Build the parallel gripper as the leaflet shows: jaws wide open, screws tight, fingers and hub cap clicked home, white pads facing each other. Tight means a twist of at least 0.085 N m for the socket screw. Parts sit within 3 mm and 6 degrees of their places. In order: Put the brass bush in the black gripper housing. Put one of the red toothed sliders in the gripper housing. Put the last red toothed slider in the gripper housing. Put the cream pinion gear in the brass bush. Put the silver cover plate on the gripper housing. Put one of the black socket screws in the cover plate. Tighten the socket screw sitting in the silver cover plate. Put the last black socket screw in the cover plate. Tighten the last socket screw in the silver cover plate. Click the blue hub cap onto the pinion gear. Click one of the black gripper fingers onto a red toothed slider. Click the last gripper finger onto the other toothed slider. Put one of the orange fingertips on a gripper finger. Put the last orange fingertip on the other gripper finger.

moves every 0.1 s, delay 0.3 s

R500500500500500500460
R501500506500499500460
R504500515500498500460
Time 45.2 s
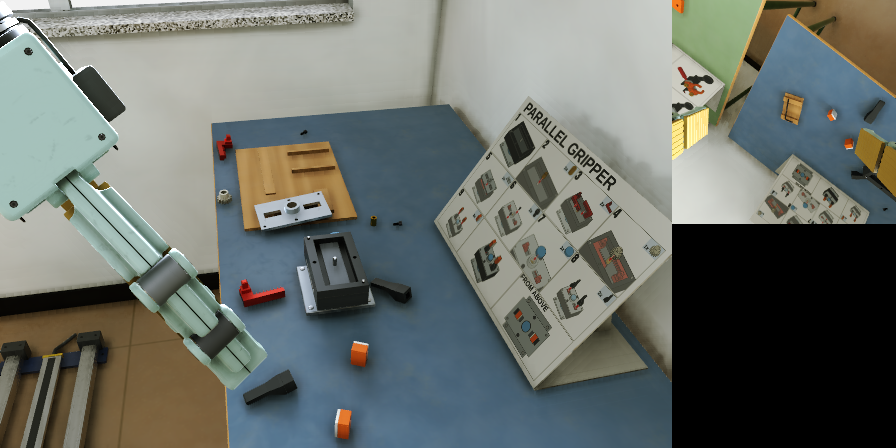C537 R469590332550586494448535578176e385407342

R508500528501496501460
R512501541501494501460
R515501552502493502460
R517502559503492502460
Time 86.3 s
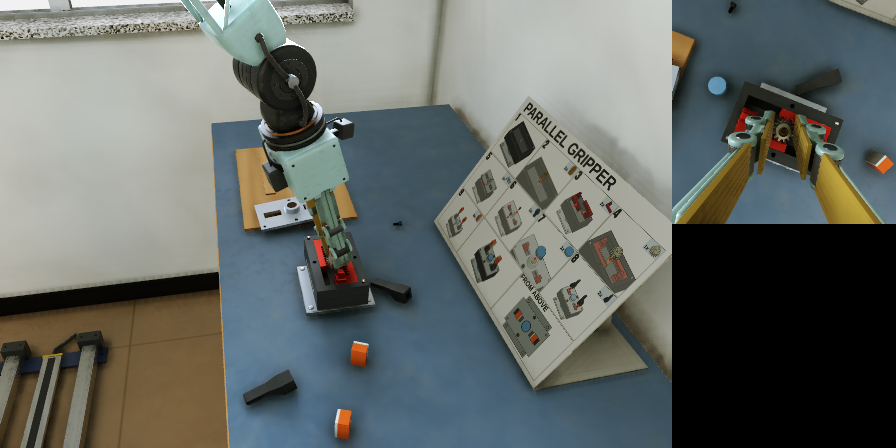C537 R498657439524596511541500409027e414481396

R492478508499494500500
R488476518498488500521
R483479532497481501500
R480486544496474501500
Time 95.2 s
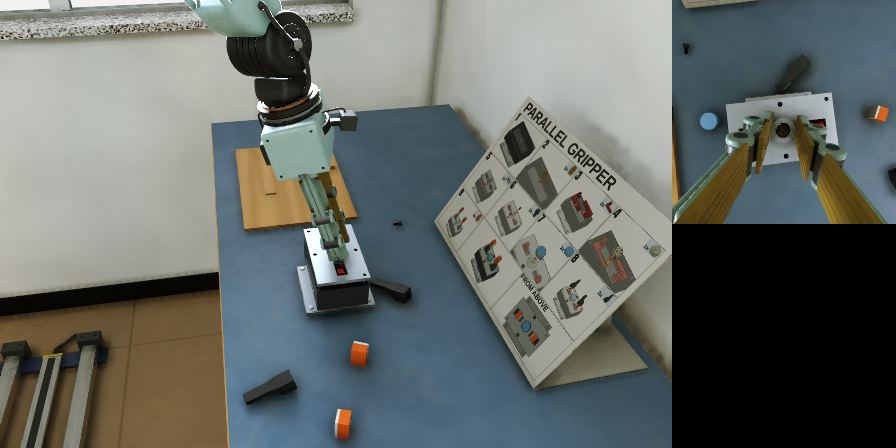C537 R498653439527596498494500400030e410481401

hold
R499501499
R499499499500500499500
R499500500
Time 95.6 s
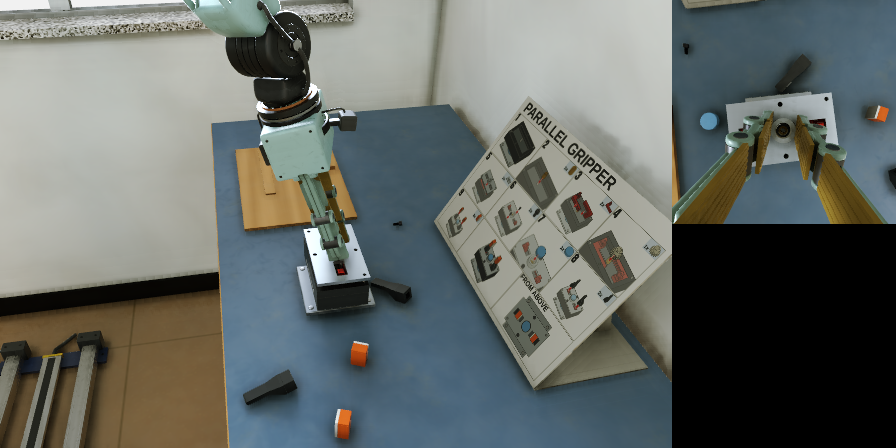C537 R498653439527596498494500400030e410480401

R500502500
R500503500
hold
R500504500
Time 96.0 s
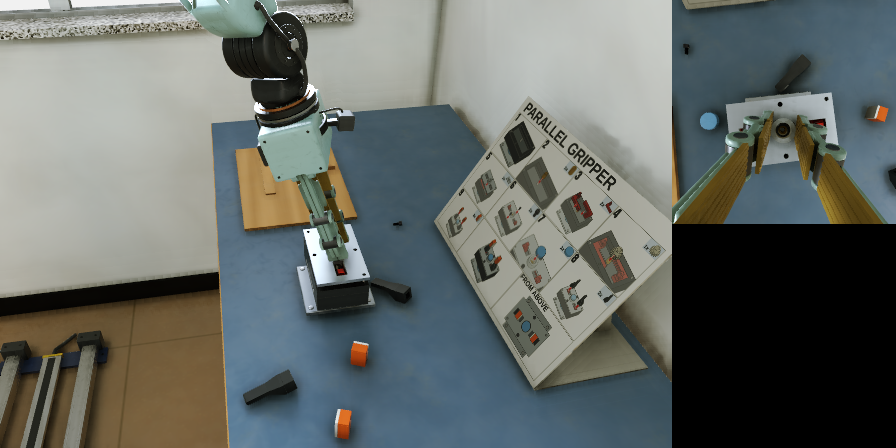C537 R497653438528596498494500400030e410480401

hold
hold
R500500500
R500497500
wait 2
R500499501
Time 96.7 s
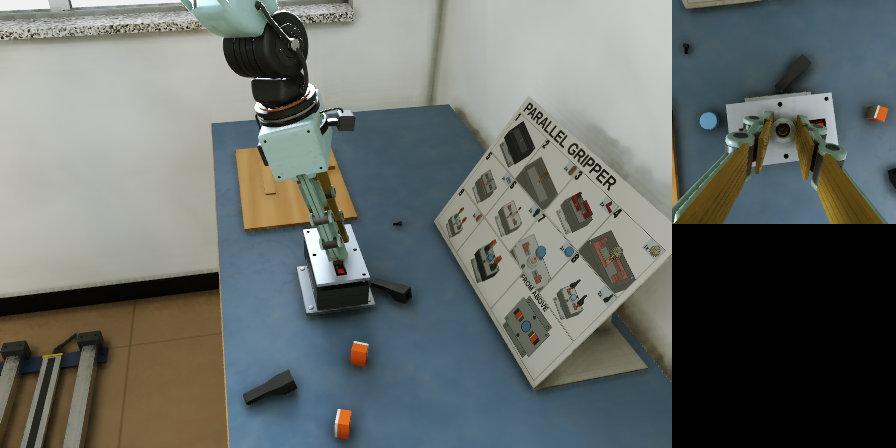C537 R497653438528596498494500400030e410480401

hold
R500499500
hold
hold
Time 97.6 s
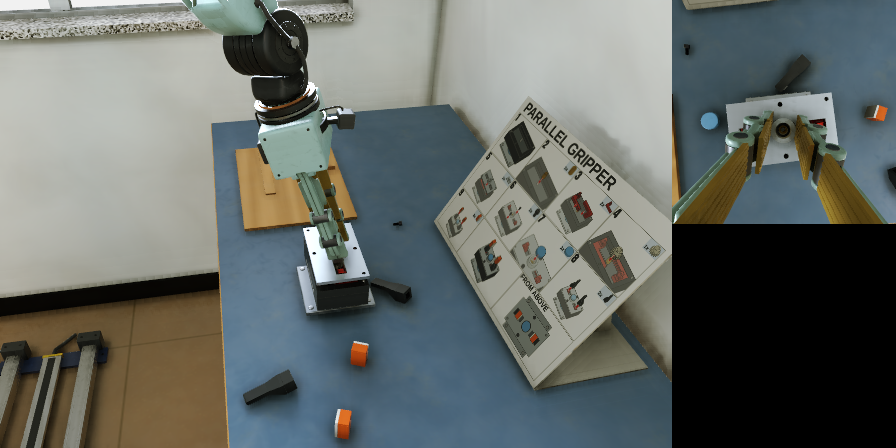C537 R497652439527596498493500400030e410480401

R500501500
hold
hold
hold
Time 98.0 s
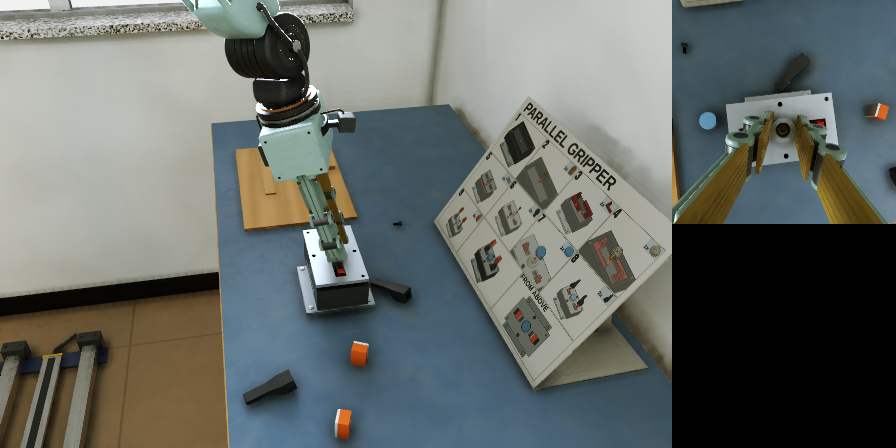C537 R497653438527596498493500400030e410480401

R500501500
R501502500
R501503500
R500502500
R500501500
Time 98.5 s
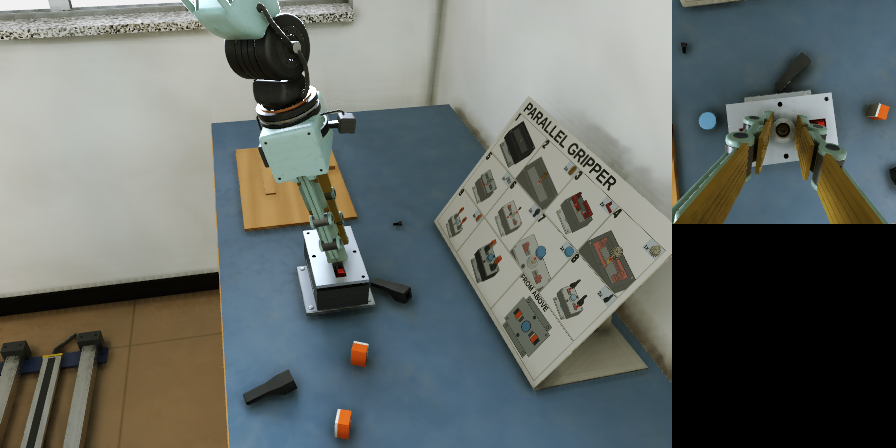C537 R497654438527596498493500400030e411481401

hold
hold
R500501500
R500503500500500500510
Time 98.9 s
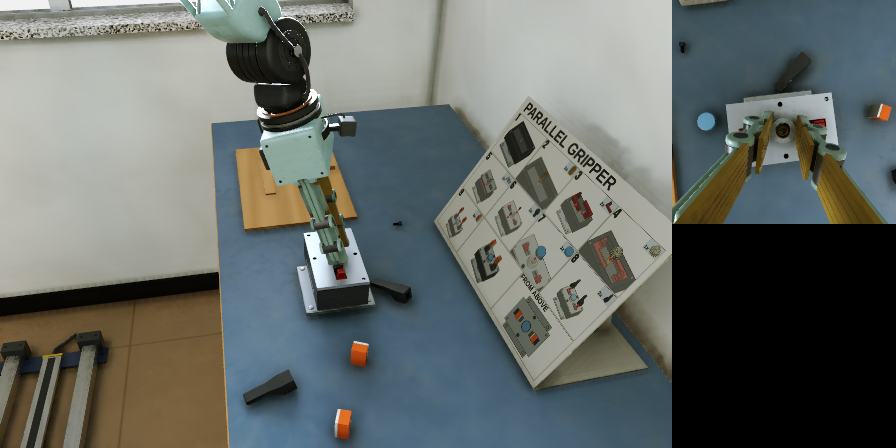C537 R498655438527596498493500400030e411481401

R500502500500500500509
hold
hold
hold
hold
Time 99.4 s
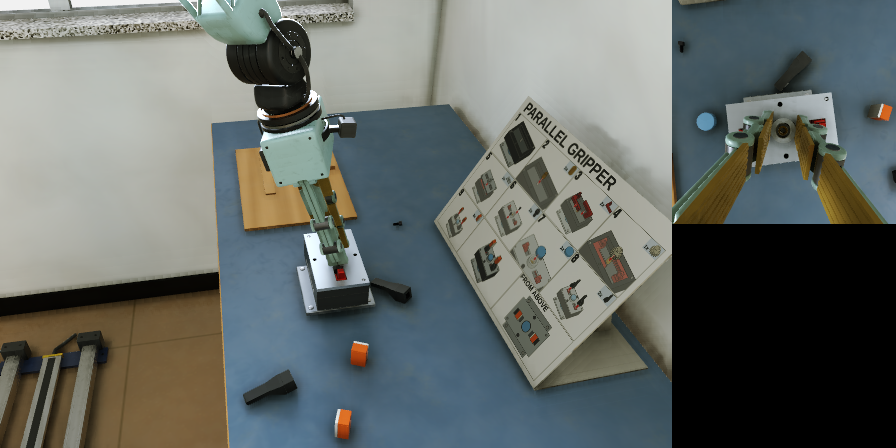C537 R498655438527596498493500400034e412482402

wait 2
R498493500
R498486501500498500500
R505484509497489501500
R513489518494479503482
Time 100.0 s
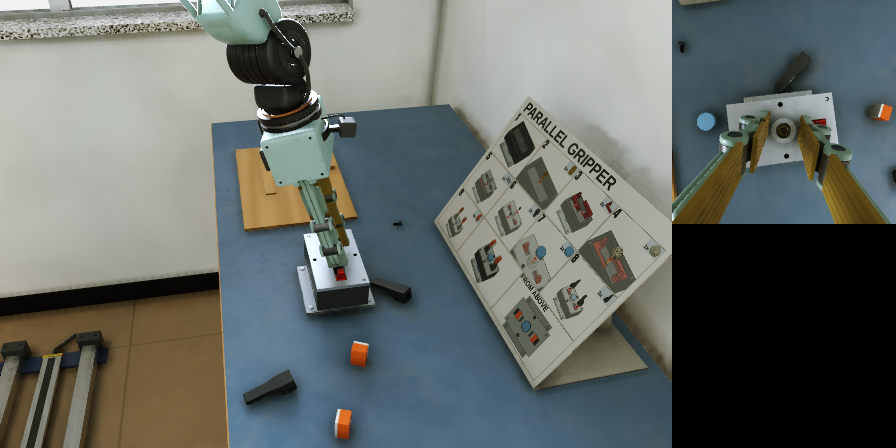C537 R498655438527596498493500400039e411481401

R516494522493473504500
R516497520493471503500
R516500520493470503500
R516500519494468503500
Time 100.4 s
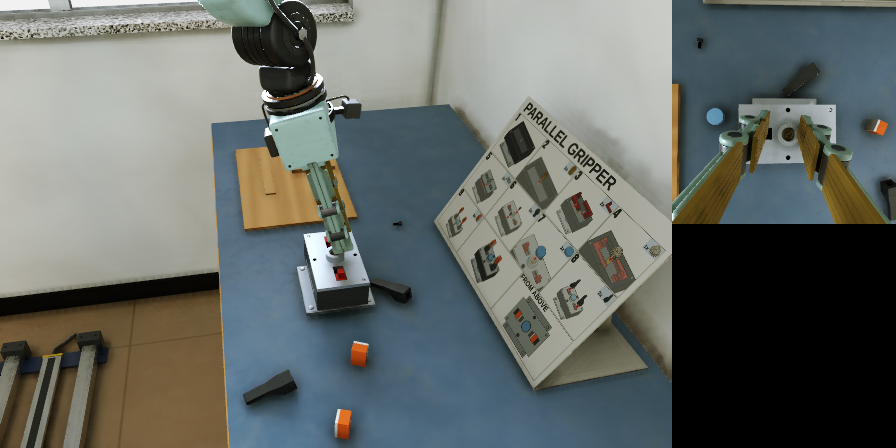C537 R501649444525597498515494401038e411482403

R515501518494468503500
R515501517495468503500
R514502518495467503500
R514502516495466503500
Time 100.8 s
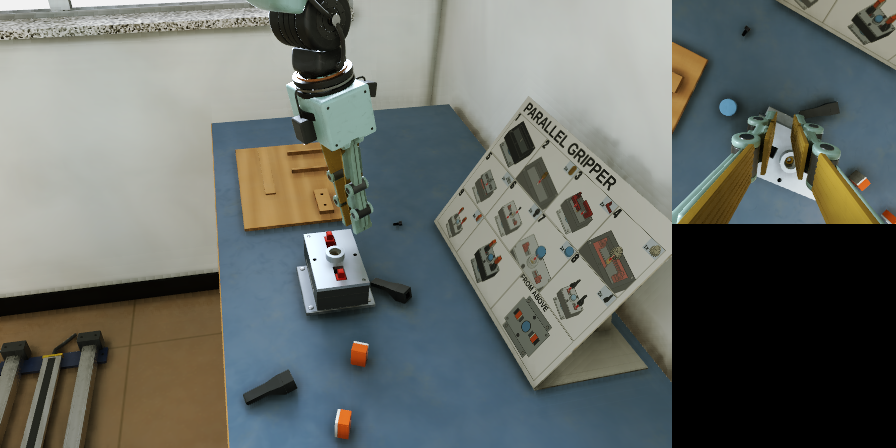C537 R508649452520598498560486421021e417488407

R514502516496466503500
R514502516497466503500
R514502516497465503500
R514503516497465503500
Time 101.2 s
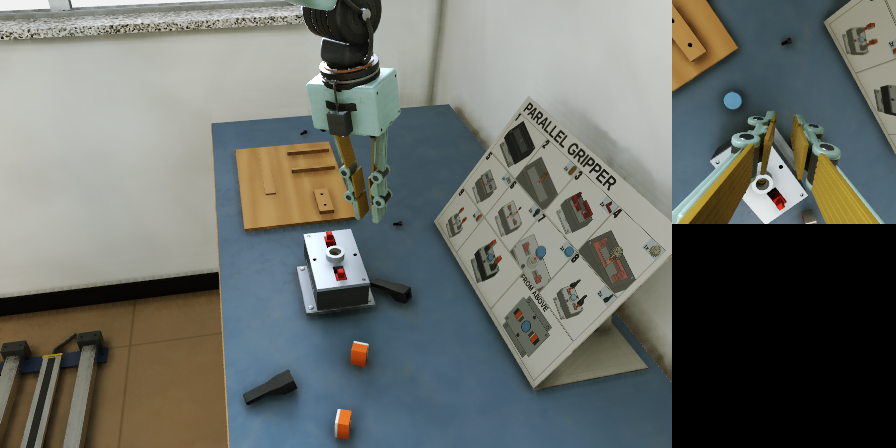C537 R514650460514599498591486462021e423495411

R513504516497465503500
R514505517498464503500
R514506517499464503500
R514506516499464504500
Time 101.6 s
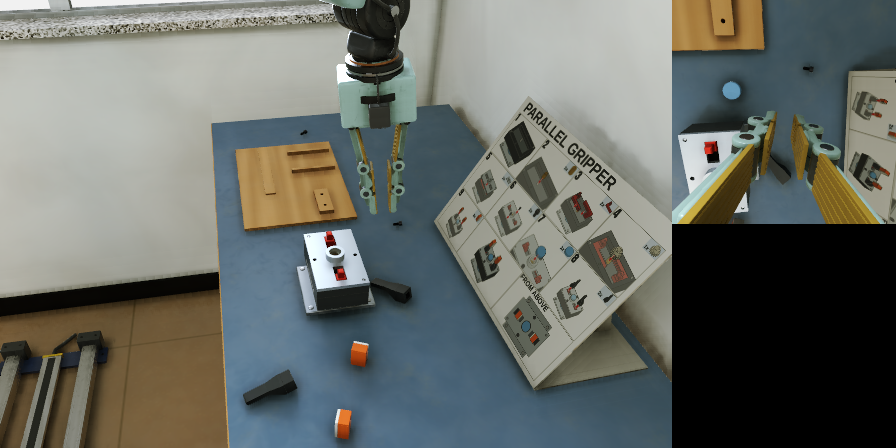C537 R520650467509600499598491515021e429503415

R514508517499464503500
R515511518500463503500
R515514518501463503500
R515520517501463503500
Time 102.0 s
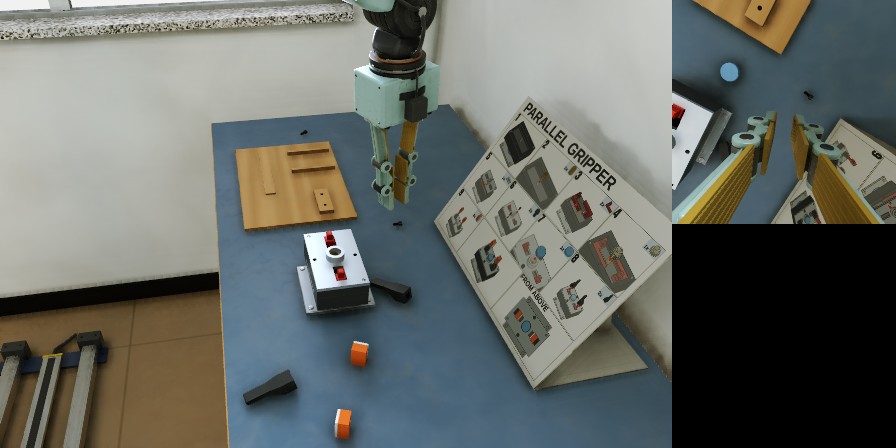C537 R525652473504600499580498561021e434511418

R513526516502462503500
R510527512502468503500
R505522505502479502500
R501513502502489500500
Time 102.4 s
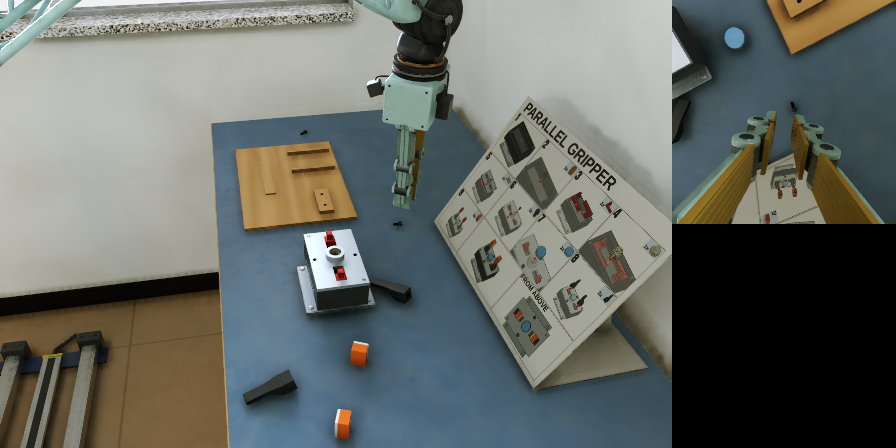C537 R533660482497600499526502596021e445531425

hold
R500501500
hold
hold
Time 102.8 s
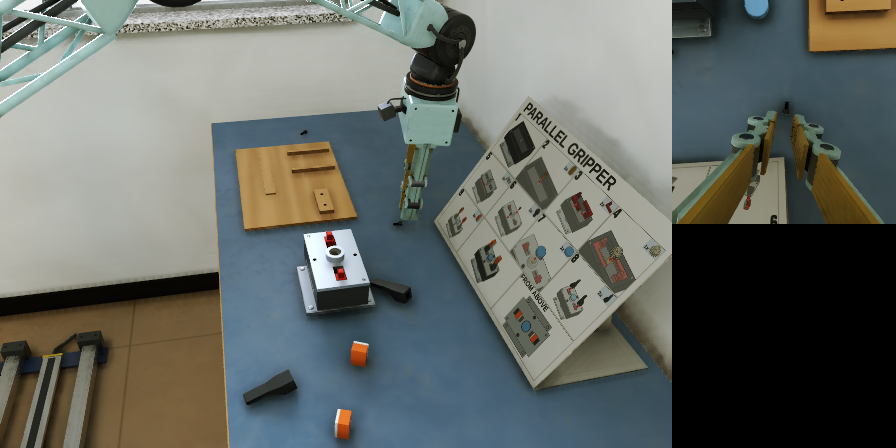C537 R534667484494600499498501600021e448537427

R500505500500502500500
R500510500500503500500
R500513500500502500500
R499512499
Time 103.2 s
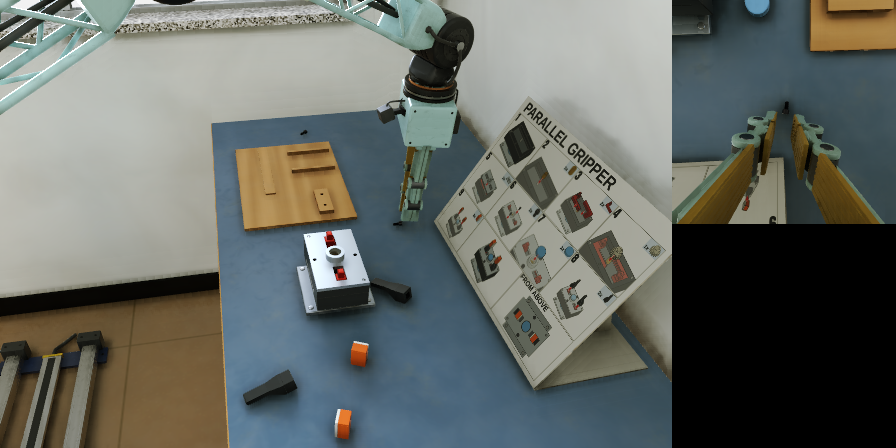C537 R534668484495600500498500600021e447537426

R499510500
R500507500
R500503500
R500503500
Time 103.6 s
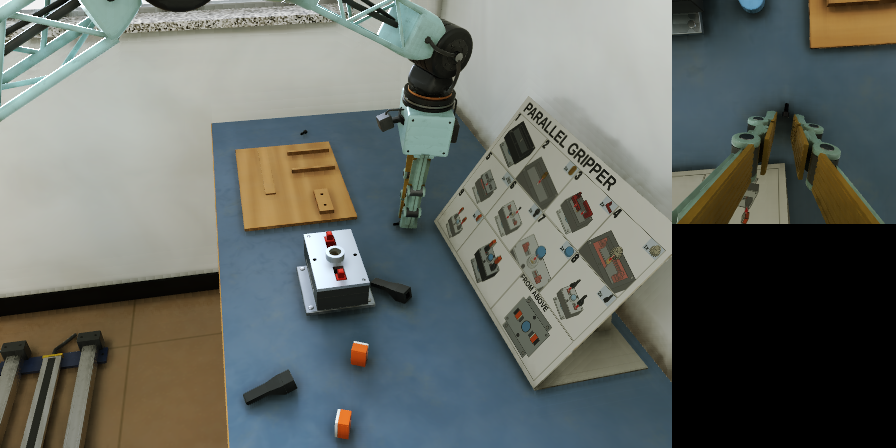C537 R534673484494600500501500600021e448539427

R500503500500501500500
hold
hold
R500503500500500500490
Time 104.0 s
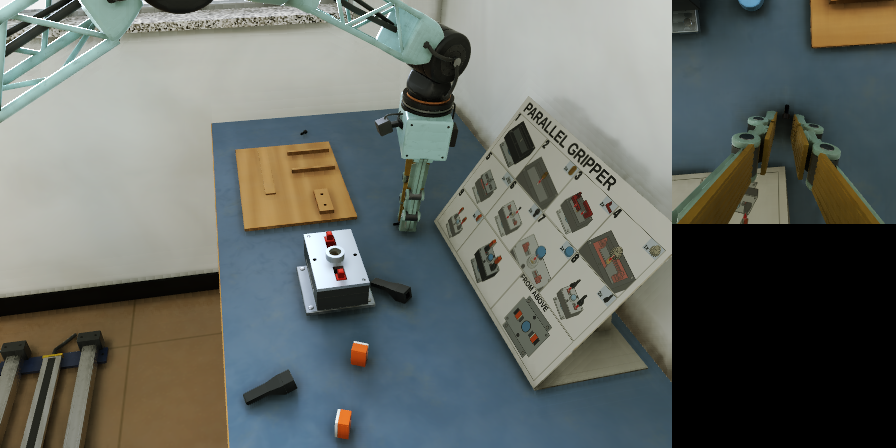C537 R534674484495600500501500600021e448539427

R500503500500500500490
R500503500500500500490
R500502500500500500493
R500502500500500501494
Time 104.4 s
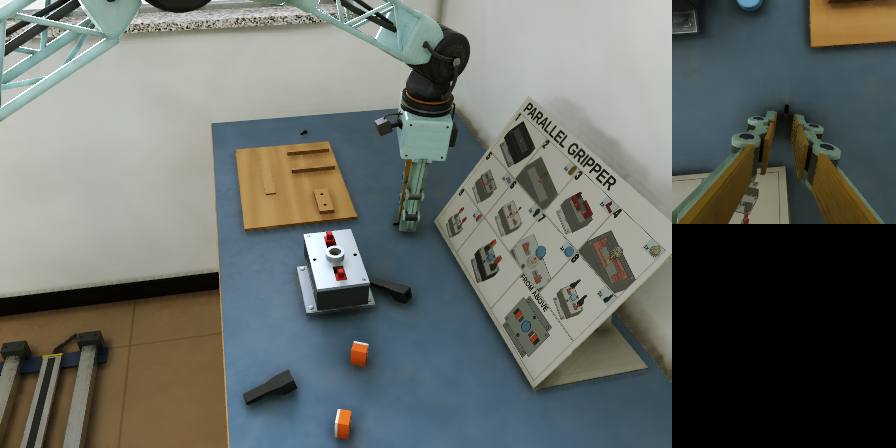C537 R534674484495600500502500600013e448539427

R500502500500500501494
R500502500500500500494
R500502500500500500495
hold
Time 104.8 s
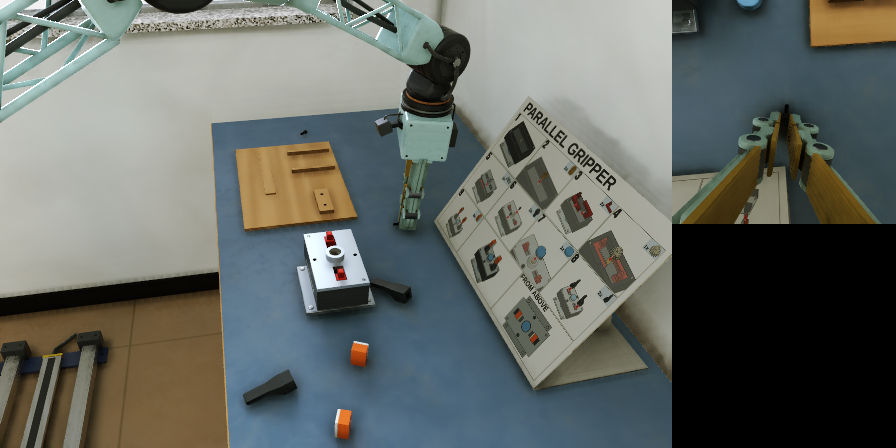C537 R534674484495600500502500600009e448539427

hold
R500494500500501500500
R500485499501505501500
R499475497503519505500
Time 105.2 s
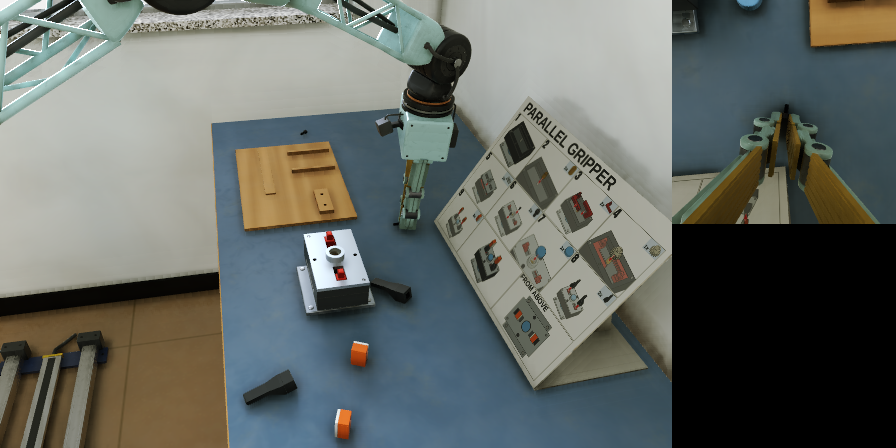C537 R534674484495600500502500600008e448539427

R499471494505533509500
R497473490506539512500
R496475488506541515500
R495480486504542517500
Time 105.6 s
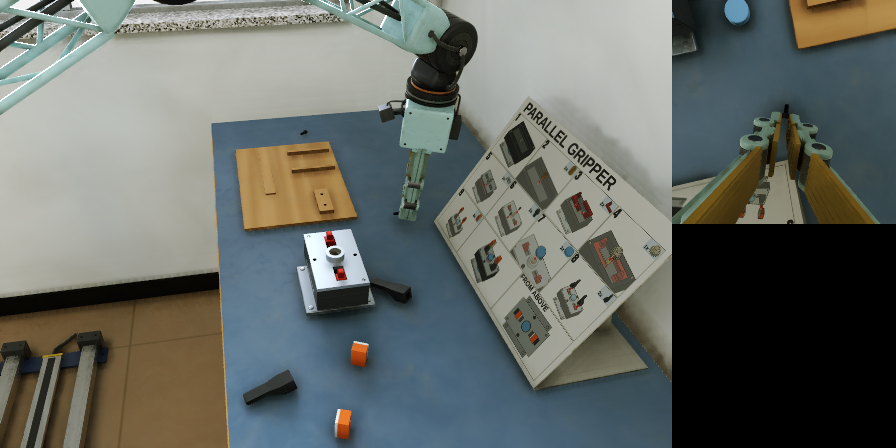C537 R534665483490599506530498595008e449535423

R493484484503542519500
R492487483501540520500
R493488483500539522500
R492491483498539524500
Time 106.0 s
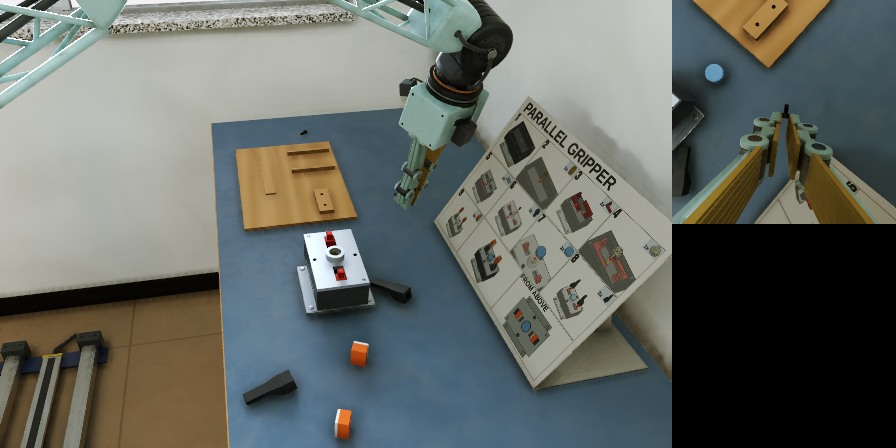C537 R531656477478595522581506558008e452530411

R491493482497538525500
R491494482496536526500
R491495482495535528500
R491497482494534530500
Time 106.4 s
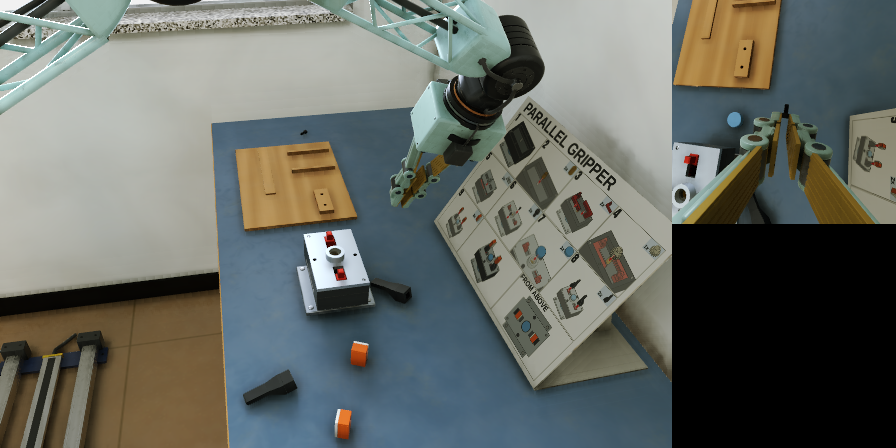C537 R528652470466587536593536503008e457530400

R491498482493533531500
R490498481492531532500
R490499481491529533500
R490500481490528535500
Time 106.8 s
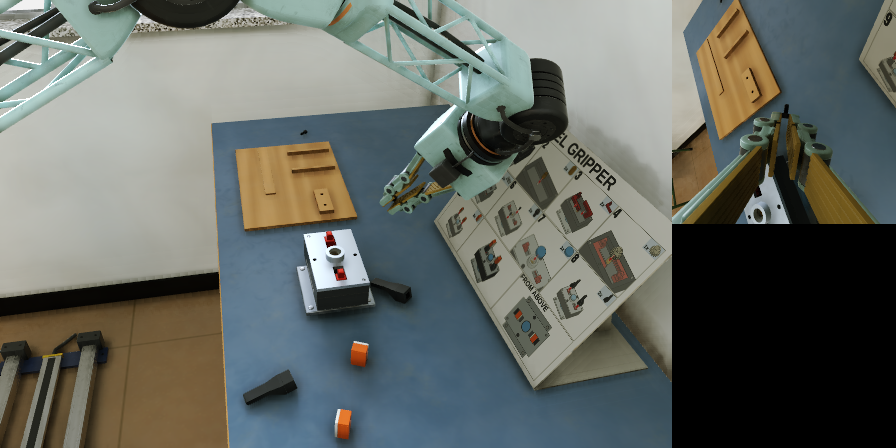C537 R524650462455574550559567454008e462532390

R490500481489526536500
R489500480488524537500
R488501479487522537500
R487501478486520538500
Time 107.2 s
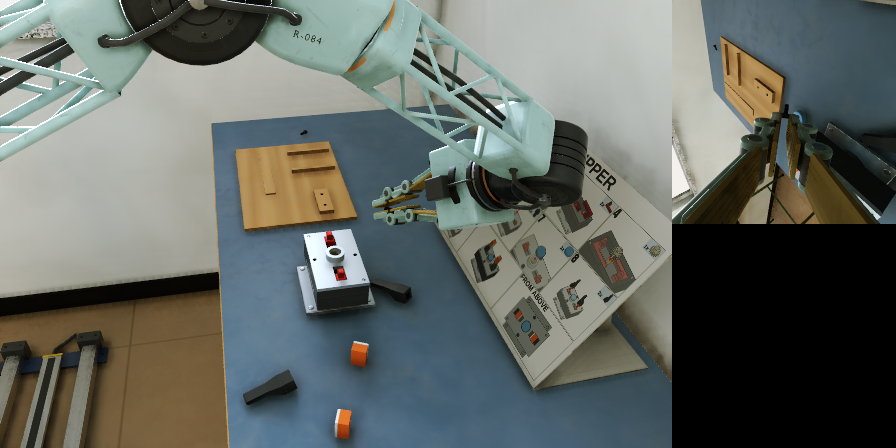C537 R519649454446558561496571430008e467537380

R486501477486518539500
R485503475487515538500
R484505475488512535500
R489508483492507524500
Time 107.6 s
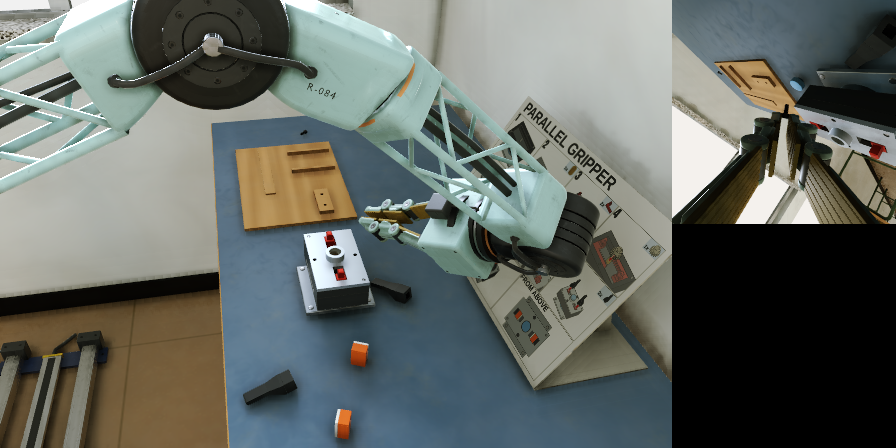C537 R513650445441540570440536429008e471543371

R495510492496502512500
R498507497498499505500
hold
hold
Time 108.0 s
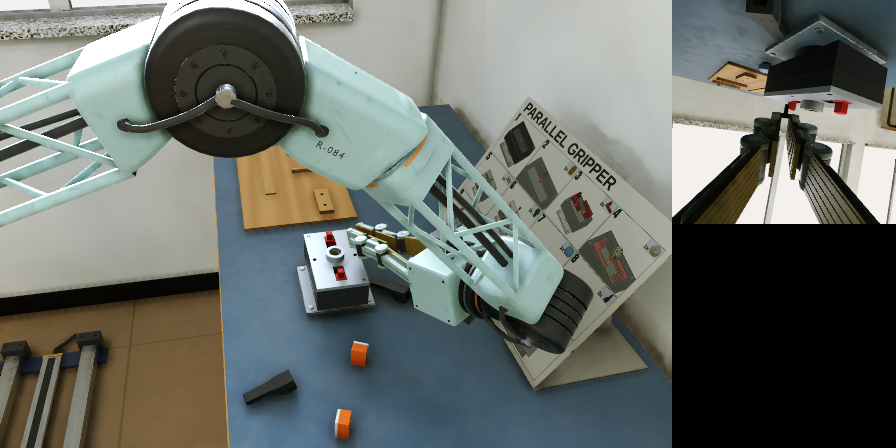C537 R509653437438526574424501435008e475550365

hold
R500503500
R500505500500500501500
R500506501
R500505501
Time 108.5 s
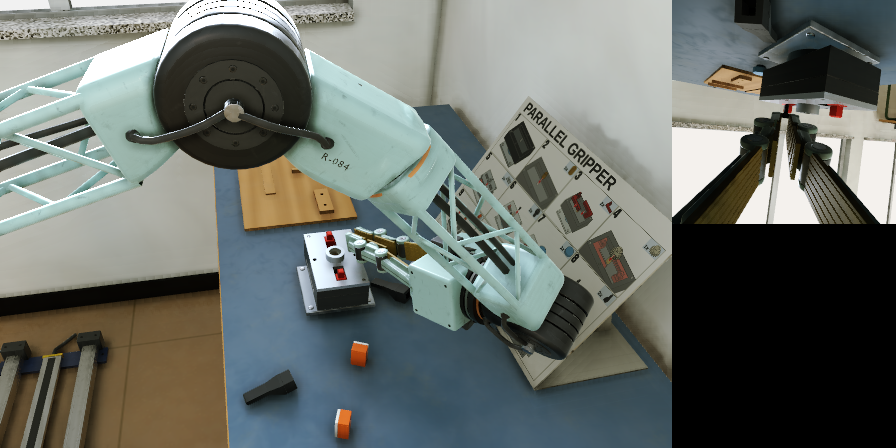C537 R508653437437526573424500435008e475551365

R500504500
R500503499
R500502500
hold
